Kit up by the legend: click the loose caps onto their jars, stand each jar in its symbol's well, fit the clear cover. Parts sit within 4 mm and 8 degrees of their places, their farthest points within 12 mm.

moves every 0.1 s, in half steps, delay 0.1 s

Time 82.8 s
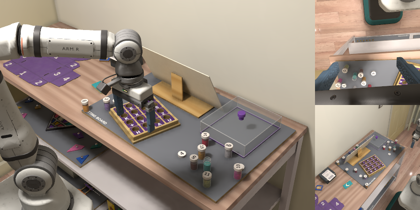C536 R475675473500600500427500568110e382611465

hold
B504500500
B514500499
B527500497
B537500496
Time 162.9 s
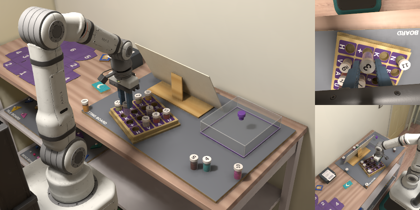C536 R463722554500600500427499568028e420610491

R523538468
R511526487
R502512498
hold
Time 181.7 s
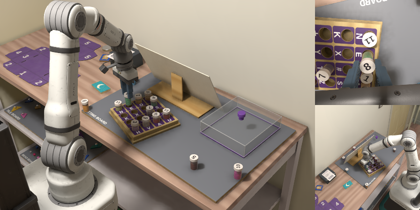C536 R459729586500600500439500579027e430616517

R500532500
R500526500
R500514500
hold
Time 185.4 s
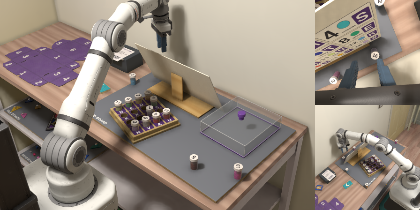C536 R497712641500600500465500594035e454654559

R521596530500508500500
R512582519500506500500
R505558508
R500530500
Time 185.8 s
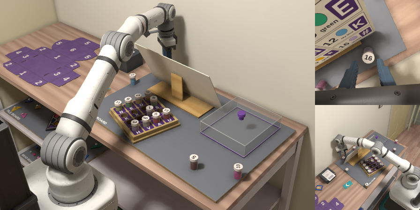C536 R500731646499600500470500595035e457664564

R500512500
hold
hold
hold
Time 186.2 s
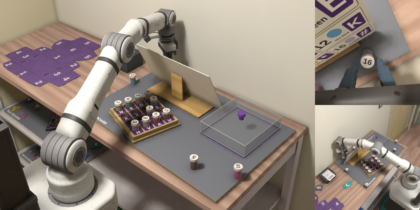C536 R500733646499600500470500595035e458664564

hold
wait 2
R498498498
hold
hold
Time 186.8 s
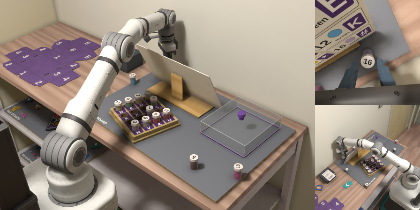C536 R500733646500600500470499595035e457663564

hold
R500514500
R500526500
R500526500
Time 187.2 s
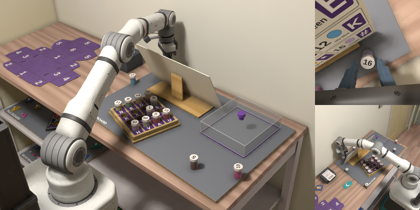C536 R500736646499600500470500595035e457664564

R500516502
R500508500
hold
hold
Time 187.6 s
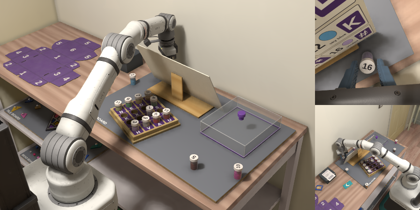C536 R500738646500600500470499595035e458665565

hold
R500498500500502500488
hold
hold
hold
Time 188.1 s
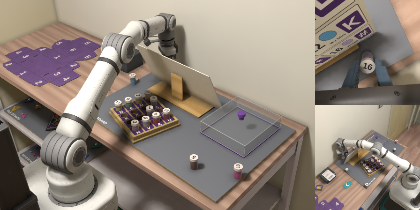C536 R500738646500600500471499596027e458665565

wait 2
R500484500
R500456500
R495424492
R490402479
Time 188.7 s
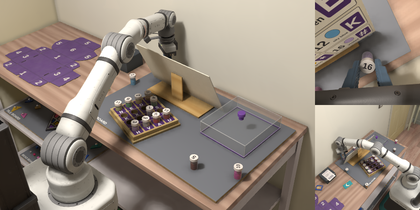C536 R500727645500600501471499596027e457662563

R487394465
R484394457
R481398452
R479398450
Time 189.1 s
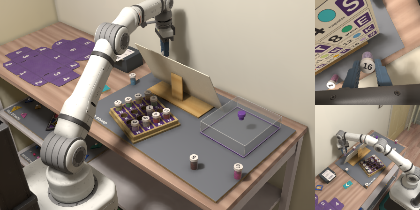C536 R497708638500600501471499596027e453648555

R479398450
R479400448
R478404442
R476408436
